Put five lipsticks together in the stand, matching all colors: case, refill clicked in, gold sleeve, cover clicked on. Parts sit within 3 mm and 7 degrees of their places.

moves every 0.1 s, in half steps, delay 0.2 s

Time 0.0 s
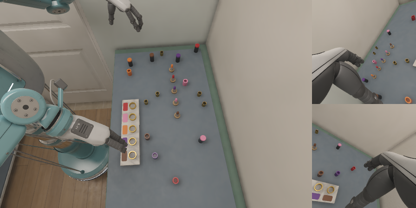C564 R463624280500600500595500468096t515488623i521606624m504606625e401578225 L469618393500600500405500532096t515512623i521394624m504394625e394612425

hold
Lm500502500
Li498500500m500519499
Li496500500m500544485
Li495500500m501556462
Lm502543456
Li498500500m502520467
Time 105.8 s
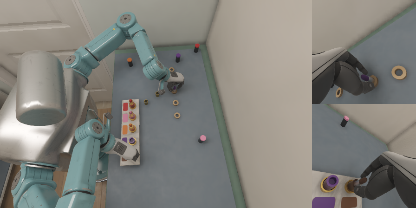C564 R472681280500600500589500455010t515530624i515564626m506543574e451614221 L523691364500600500408500460013t515473625i516434626m506457574e467642420

Rt500504500i500495500
Rt500502500i500496500
Rt501505498i501494498
Rt501510497i502489496m500500497
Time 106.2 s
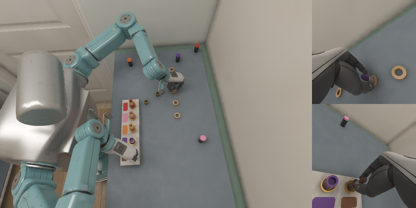C564 R472681280500600500589500455004t515533625i515560626m506543574e451614221 L523691364500600500408500460013t515473625i516434626m506457574e467642420

Rt501514495i502486494
Ri502487495m500500497
Rt501515495i502487495m500500497
Rm500500497
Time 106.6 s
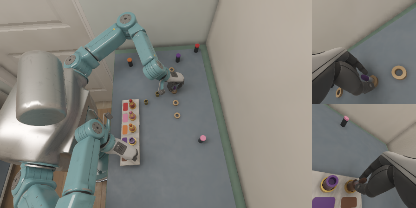C564 R472681280500600500589500455002t515534624i516558625m506544571e451614221 L523691364500600500408500460013t515473625i516434626m506457574e467642420

Rm500500497
hold
Rm500500497
hold
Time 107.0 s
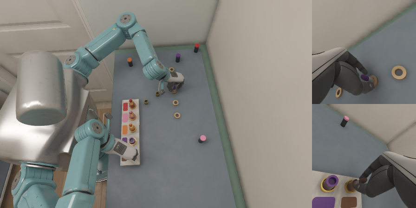C564 R472681280500600500589500455002t515534624i516558625m507544568e451614221 L523691364500600500408500460013t515473625i516434626m506457574e467642420

hold
R500502500m500500497
R500504500
R500506500
R500508500m500501498
hold
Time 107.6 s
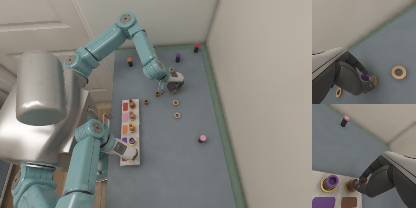C564 R472682280500600500589500455002t515534624i516558625m507544564e451614221 L523691364500600500408500460013t515473625i516434626m506457574e467642420

R500508500
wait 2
R500510498t503521492i504480491m500500501
R500512498t504525490i505475489e500500502
R500514498t504526489i504475488e500500502
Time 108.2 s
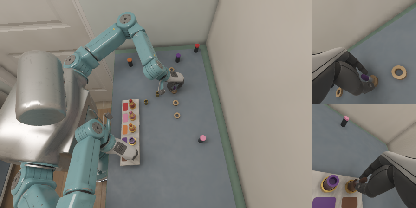C564 R472682280501600500589500455002t515534624i516558625m507545562e451614221 L522691364500600500408500460013t515473625i516434626m506457574e467642420

R500514498i502475488
R500514498
hold
hold
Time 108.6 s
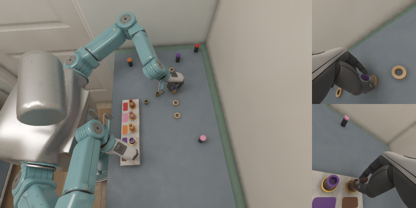C564 R473682280501600500589499455002t513535623i516557625m507545563e451614221 L522691364500600500408500460013t515473625i516434626m506457574e467642420

hold
R500506498t506522492i504478491m500500499 L502502498t500493500i500506500
R500500498t505516495i503484494 L502504498
R500498500t502506498i501494498m499500500 Lt500493500i500507500
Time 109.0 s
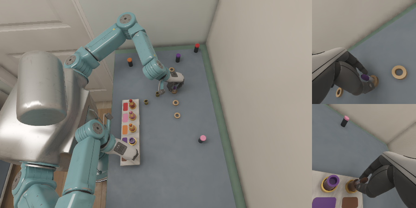C564 R473682280501600500589499455002t513535623i516558625m507545563e451614221 L522691364500600500408500460013t515473625i516434626m506457574e467642420

R500498500t499500500i499500500m500500501 Lt500494500i501507500
Rt499499500i499501500 Lt500494500i501507500
R500496500t499499500i499502500 L500498500t500494498i501506498m500500499
R500474500t500498499i500502499 L500492500t501489496i501510496m500500497
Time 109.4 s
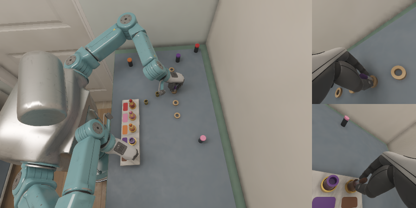C564 R472682280500600500589500455004t513533624i516559625m506545563e450614221 L523692364500600500408500460003t515466625i516440627m506456574e467642420

R504450500t500495499i500506499m500500501 L500484500t502485494i502514494
R514440498500498500500t501490500i500510500m500498504 L500476500i502514494m500500497
R532446496500496500500t502492501m500499504 L498472496t502484494i503516494m500500497
R566456493500494500500m500499507e494504487 L491466487500502500500m500500497
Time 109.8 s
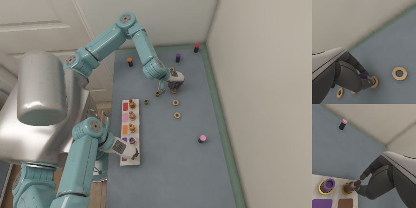C564 R473675280500600500589500455009t513530623i516563625m507545564e448612220 L523689364500600500408500460001t515465624i516442626m506456572e467642420

R593468490500490500500t501498500i500503500m499500506e505514489 L481462472500504500500t502483494m500500497
R605478488500488500500t501497500i500503500m499500506e513520494 L464464448500508500500i502517494m500500497
R609484488500488500500e520524502 L448468427500510500500m500500497
R613490487500488500500m500500502e523524506 L439472418500512500500m500500497
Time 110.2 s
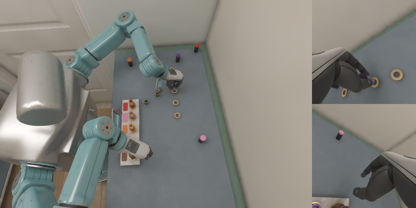C564 R488666279500600500592500460019t515523624i516571625m506543571e447612217 L519682359500600500407500462001t515465624i517442626m506456568e467638418

R611494488500488498500 L436478417500512500500m500500497
R606502490500490498500 L436482415500512500500e522466441
R594510492500492498500 L436486413500514502500m500499498e521466435
R566522493500494498500 L436488413498514502500e514460428
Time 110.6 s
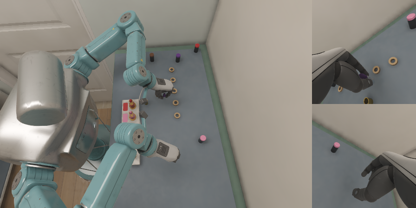C564 R514664276499600500595501469023t515521624i516573625m506543574e453618220 L505676340501600500404501472001t515465624i516442626m506456565e473630405

R538528498500496498500 L436490413498512500500e506450423
R516522500 L436492413500512500500e503454417
R504506500500498498500 L436492413500512502500
L436494413500514502500e494464412
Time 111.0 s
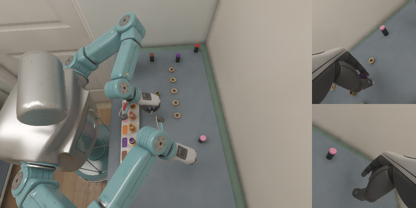C564 R524668274499600500596501471023t515521624i516573625m506543574e457622222 L493674323501600500402501480001t515465624i516442626m506455563e475623393

L438498414500514500500e484460411
L441502420498512500500e485474415
R500502502 L448508429498510500500e490490425
L464516452498508500500e494500446
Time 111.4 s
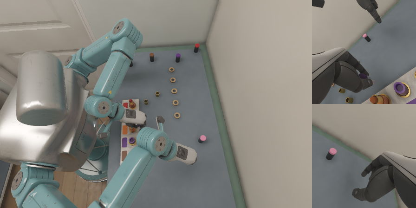C564 R524668274500600500596500472023t515521624i516573625m506543574e457622222 L477673303501600500400501490001t515465624i516442626m506455563e473614369

L481522472
L493516489
hold
hold
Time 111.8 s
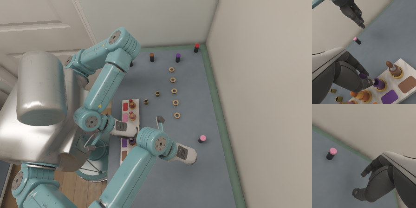C564 R524668275500600500596500472023t515521624i516573625m506543574e457622222 L472677295501600500400501494001t515465624i516442626m506455563e472614361

hold
L498500498500502498500
L498502496499502494500
L500506498
L500510500
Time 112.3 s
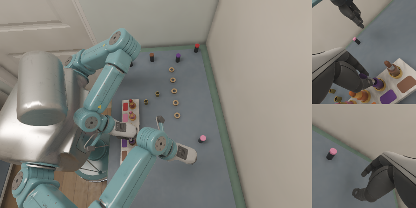C564 R524668275500600500596500472023t515521624i516573625m506543574e457622222 L472677295502600499400502494001t515465624i516442626m506455563e472614361

L500512500
L500510500
L500510500
L500510500
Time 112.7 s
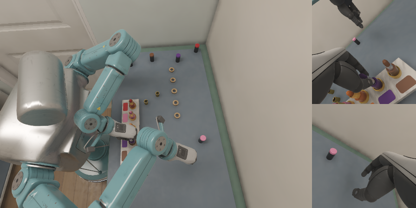C564 R524668275500600500596500472023t515521624i516573625m506543574e457622222 L472679295503600499400503495001t515465624i516442626m506455563e472615360

hold
hold
hold
L500504500
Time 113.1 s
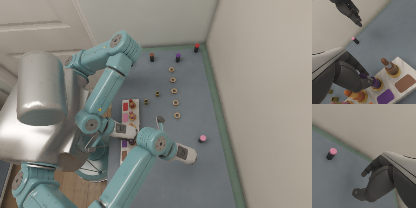C564 R524668275500600500596500472023t515521624i516573625m506543574e457622222 L472680295503600499400503495001t515465624i516442626m506455563e473616359

L500510500
L500512500
L500510500
L500510500
L500510500
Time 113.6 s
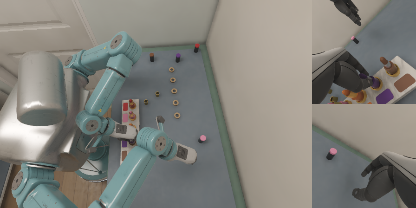C564 R524668275500600500596500472023t515521624i516573625m506543574e457622222 L472682295503600499400503495001t515465624i516442626m506455563e473616359

hold
hold
L498512502t504476491i505524489
L498514502t504473489i505527487
